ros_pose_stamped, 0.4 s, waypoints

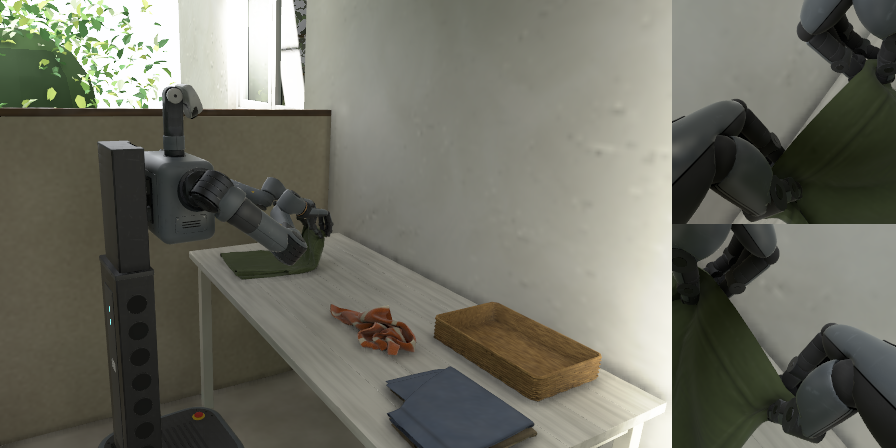R 638 36 947, 35 -9 -93, 93 17 33, 0, tips 16 33 123, 24 49 125, 6 47 124, -13 47 121. L 665 169 948, 34 -5 -94, -82 47 -32, 1, tips 17 -30 123, 24 -49 124, 6 -48 125, -13 -47 121. Base. Camera -497 -1658 1548, 56 79 -27, 82 -57 4
right_pose: {position: {x: 0.6378, y: 0.0363, z: 0.9472}, orientation: {x: 0.638, y: 0.748, z: 0.080, w: 0.164}}
right_gripper: {position: 0.0000}
right_thumb: {thumb_x: 0.0163, thumb_y: 0.0326, thumb_z: 0.1229}
right_index: {index_x: 0.0237, index_y: 0.0493, index_z: 0.1246}
right_middle: {middle_x: 0.0056, middle_y: 0.0472, middle_z: 0.1242}
right_ring: {ring_x: -0.0126, ring_y: 0.0472, ring_z: 0.1211}
left_pose: {position: {x: 0.6654, y: 0.1691, z: 0.9483}, orientation: {x: -0.502, y: 0.847, z: -0.110, w: 0.136}}
left_gripper: {position: 0.0014}
left_thumb: {thumb_x: 0.0172, thumb_y: -0.0303, thumb_z: 0.1229}
left_index: {index_x: 0.0236, index_y: -0.0485, index_z: 0.1243}
left_middle: {middle_x: 0.0056, middle_y: -0.0478, middle_z: 0.1251}
left_ring: {ring_x: -0.0126, ring_y: -0.0473, ring_z: 0.1208}
base: {forward: 0.0000, left: 0.0000, turn_left: 0.000}

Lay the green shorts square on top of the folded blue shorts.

right_pose: {position: {x: 0.5645, y: 0.0549, z: 0.9584}, orientation: {x: 0.624, y: 0.730, z: 0.128, w: 0.249}}
right_thumb: {thumb_x: 0.0214, thumb_y: 0.0684, thumb_z: 0.1053}
right_index: {index_x: 0.0216, index_y: 0.0257, index_z: 0.1124}
right_middle: {middle_x: 0.0056, middle_y: 0.0359, middle_z: 0.1174}
right_ring: {ring_x: -0.0130, ring_y: 0.0471, ring_z: 0.1211}
left_pose: {position: {x: 0.5908, y: 0.1856, z: 0.9604}, orientation: {x: -0.495, y: 0.824, z: -0.174, w: 0.215}}
left_gripper: {position: 0.0000}
left_thumb: {thumb_x: 0.0218, thumb_y: -0.0672, thumb_z: 0.1059}
left_index: {index_x: 0.0215, index_y: -0.0256, index_z: 0.1120}
left_middle: {middle_x: 0.0056, middle_y: -0.0356, middle_z: 0.1175}
left_ring: {ring_x: -0.0121, ring_y: -0.0473, ring_z: 0.1204}
base: {forward: -0.0006, left: 0.0000, turn_left: 0.000}
